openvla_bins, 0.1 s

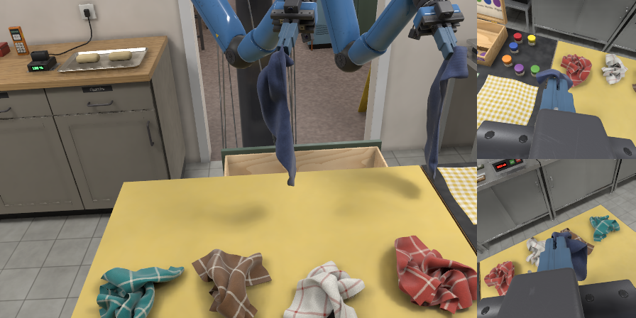R 98 -238 916, -29 83 -48, -93 -13 33, 3. L 490 -247 989, 10 90 -43, -99 10 -2, 3. Base. Camera 1547, -7 -84 -54

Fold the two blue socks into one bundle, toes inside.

128 128 128 128 128 128 0 128 128 128 128 128 128 0 128 128 128
